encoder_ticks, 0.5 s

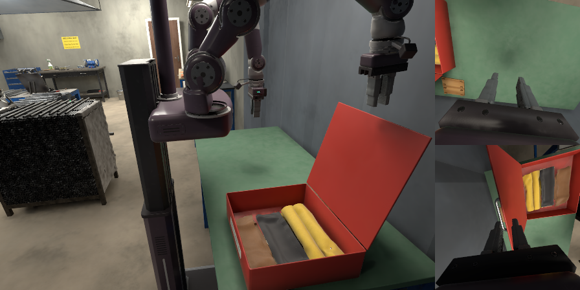R joints 11 35 -8 97 2 51 -103, 511 -272 461, 9 1 -100, -100 -1 -9, 22. L joints 3 6 42 121 -3 12 -1, 303 205 308, -1 1 -100, 0 100 1, 40. Torso joints 978. Base. Camera 18 -867 631, 9 91 -40, 99 -12 -4
2176,2444,1959,3153,2073,2625,875,22,2086,2114,2526,3422,2019,2184,2036,40,978,0,0,2048

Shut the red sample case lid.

2153,2525,1960,3064,2066,2621,893,22,2086,2114,2526,3423,2018,2184,2037,40,978,0,0,2048
